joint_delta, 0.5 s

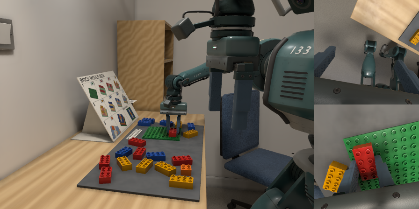R joints 93 88 -109 116 -97 76 -47, 342 -412 40, 0 0 -100, 97 -22 0, 30. L joints 126 58 -101 121 116 -97 63, 350 226 272, 0 0 -100, 0 -100 0, 110. Torso joints 335. Base. Camera 499 632 368, -8 -98 -20, -100 8 2

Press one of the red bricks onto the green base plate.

R480491489487491469500470 L499496500496500500500500 B500500500
